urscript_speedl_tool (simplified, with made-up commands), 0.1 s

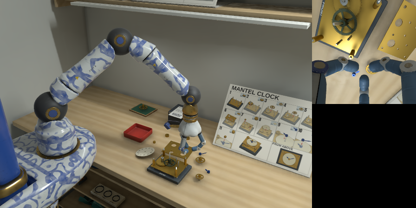R 136 685 929, 2 100 0, 60 -1 80, 22, tips 0 -19 132, 16 9 132, -16 10 133. Base. Camera 766, 0 45 89, 100 0 0

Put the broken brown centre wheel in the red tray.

speedl(in_tool([0.068, -0.174, -0.064, 0.01, 0.01, 1.52]), a=5)
rq_move(215)
set_thumb([0.000, 0.000, 0.000])
set_index([0.000, 0.000, 0.000])
set_middle([0.000, 0.000, 0.000])
set_base([0.000, 0.000, 0.00])
